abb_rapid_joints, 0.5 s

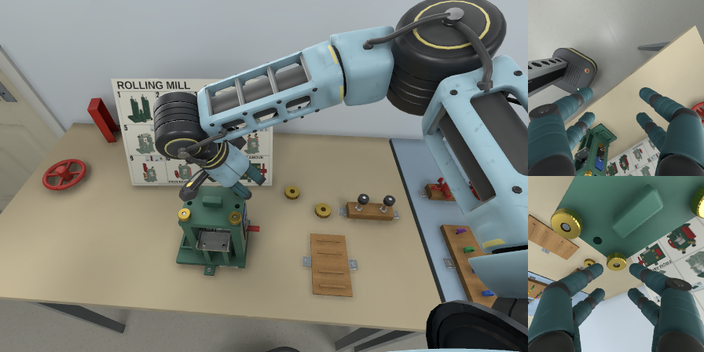R joints 106 14 -109 100 -92 94 -124, 454 -72 1061, 21 -38 -90, 88 47 0, 31, tips 19 -23 131, 19 24 131, -19 24 131, -19 -23 131. L joints 120 99 -104 125 -84 105 58, 335 399 1128, -1 -1 -100, 87 50 -1, 56, tips 19 36 131, 19 -36 131, -19 -36 131, -19 36 131. Torso joints 793. Base. Camera 126 -18 1486, 60 -17 -78, -28 -96 0
T_ROB_R: MoveAbsJ [105.5,13.6,-109.2,99.6,-92.3,93.6,-124.4], vmax, fine, tool0;
T_ROB_R: g_MoveTo 30.9;
T_ROB_R: Set_thumb [18.6,-23.0,131.1];
T_ROB_R: Set_index [18.6,24.1,130.9];
T_ROB_R: Set_middle [-18.6,23.7,130.9];
T_ROB_R: Set_ring [-18.6,-23.1,131.1];
T_ROB_L: MoveAbsJ [120.2,98.7,-104.4,125.4,-84.1,105.3,57.9], vmax, fine, tool0;
T_ROB_L: g_MoveTo 56.0;
T_ROB_L: Set_thumb [18.8,36.0,130.7];
T_ROB_L: Set_index [18.6,-36.2,130.8];
T_ROB_L: Set_middle [-18.6,-36.4,131.2];
T_ROB_L: Set_ring [-18.6,35.7,130.9];
Set_torso [792.6];
Set_base [0.0,0.0,0.0];

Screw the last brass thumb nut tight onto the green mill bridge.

T_ROB_R: MoveAbsJ [108.6,23.9,-112.9,116.1,-107.3,76.3,-160.5], vmax, fine, tool0;
T_ROB_R: g_MoveTo 0.5;
T_ROB_R: Set_thumb [18.6,-11.2,128.6];
T_ROB_R: Set_index [18.6,9.7,126.9];
T_ROB_R: Set_middle [-18.6,9.9,126.9];
T_ROB_R: Set_ring [-18.6,-8.2,127.1];
T_ROB_L: MoveAbsJ [120.1,98.8,-104.5,125.3,-84.3,105.1,57.7], vmax, fine, tool0;
T_ROB_L: g_MoveTo 56.4;
T_ROB_L: Set_thumb [18.8,36.2,130.7];
T_ROB_L: Set_index [18.6,-36.5,130.9];
T_ROB_L: Set_middle [-18.6,-36.5,130.9];
T_ROB_L: Set_ring [-18.6,36.6,130.8];
Set_torso [793.4];
